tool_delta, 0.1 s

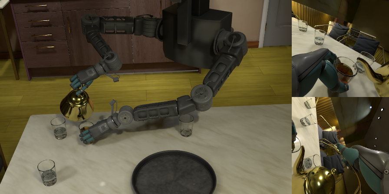R -372 894 1548, -65 73 20, -60 -34 -73, 0, tips 63 97 78, 23 58 82, 5 56 81, -12 47 79. L -323 1066 1423, -60 63 49, 64 1 77, 58, tips 15 -11 124, 21 -84 126, 4 -83 125, -13 -78 121. Camera 1122, -2 52 85, 100 4 0

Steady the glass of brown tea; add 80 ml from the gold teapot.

R495499500499504502500t502498502i500501500m500500500r500502498 L501498499500500500485t502472495i499516498m500509498r500502500
